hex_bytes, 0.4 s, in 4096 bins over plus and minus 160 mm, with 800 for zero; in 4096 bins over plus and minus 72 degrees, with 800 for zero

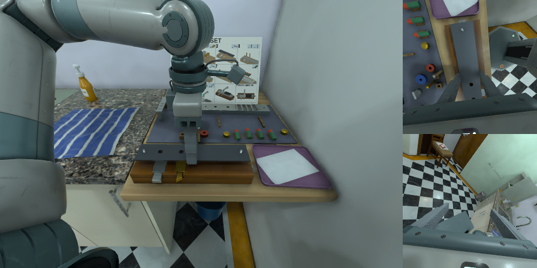R -73 -94 -270, -86 51 -4, -34 -52 78, 128. L -23 278 280, 0 100 0, -1 0 -100, 57. Base. Head 22 39. Camera 348, 0 63 78, 100 0 0

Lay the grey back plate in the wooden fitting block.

8008008008008008000008097FE87E800800800A51800800800800800
